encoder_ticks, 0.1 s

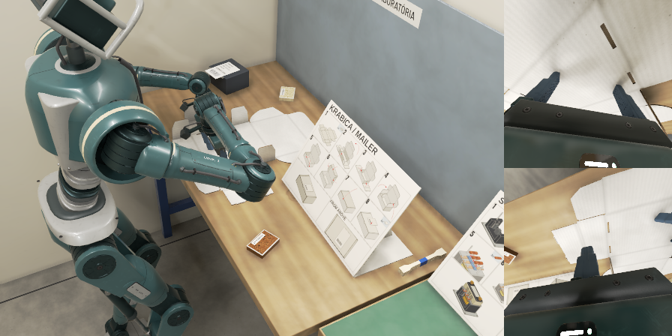R joints 61 19 -82 111 52 -98 94, 380 -19 108, 21 -2 -98, 13 99 1, 0. L joints 34 42 -51 96 57 -72 -18, 466 191 17, 16 -26 -95, 84 54 0, 100. Torso joints 429. Base. Camera -174 -1137 1136, 38 66 -65, 87 -50 1
2743,2267,1111,3316,2634,932,3121,0,2431,2528,1470,3143,2698,1224,1839,100,429,0,0,2048

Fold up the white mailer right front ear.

2697,2315,1110,3376,2662,925,3136,0,2426,2522,1465,3129,2692,1234,1835,100,428,0,0,2048
